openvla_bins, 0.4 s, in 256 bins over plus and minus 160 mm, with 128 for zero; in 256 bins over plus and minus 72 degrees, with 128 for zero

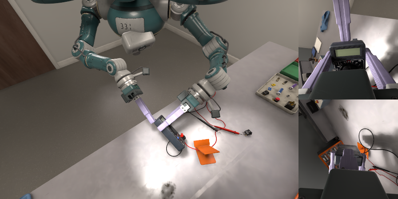R 8 71 488, 56 83 -6, 22 -8 97, 0. L 49 86 483, -72 66 22, 23 -7 97, 69. Camera 562, -5 -63 -78

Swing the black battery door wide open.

130 130 128 128 128 128 0 128 128 128 128 128 128 187
